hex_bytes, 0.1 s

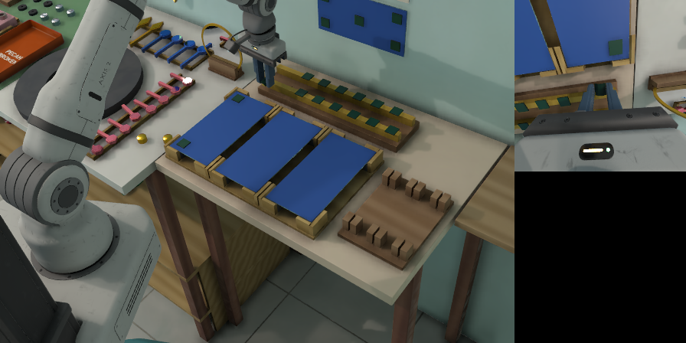R -81 902 1206, -2 100 3, -73 -4 68, 21. Base. Camera 962, -8 71 70, 99 11 0

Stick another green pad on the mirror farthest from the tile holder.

91A7F680180F7F67CCCE5800800800
